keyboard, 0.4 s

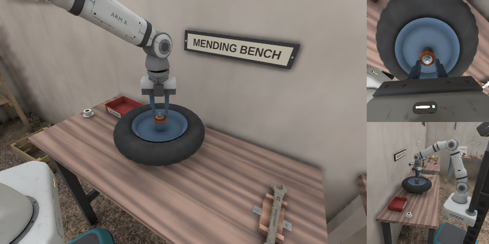R -72 329 537, 0 100 0, 100 0 9, 36. Base. Camera 507, 2 58 82, 100 -4 0

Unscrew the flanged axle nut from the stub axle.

> a1 f10 w1 x36
